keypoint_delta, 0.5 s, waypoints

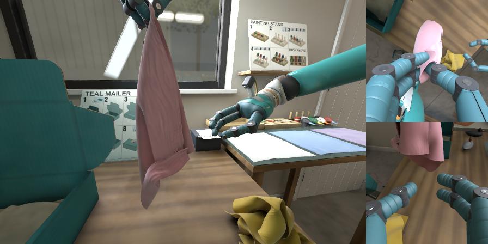R 93 99 291, -83 42 -36, -40 1 92, 26, tips 0 -22 146, 12 21 147, -12 21 147. L -54 -107 228, -1 100 -1, 78 1 62, 0, tips 0 2 146, 12 -5 147, -12 -5 148. Base. Head -25 15. Camera 277, 0 26 97, 100 0 0

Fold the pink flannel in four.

R501499499499501504502500496t500499500i500500500m500500500 L501456498501500501501501501t500477485i500518491m500520489 B500500500 E501501
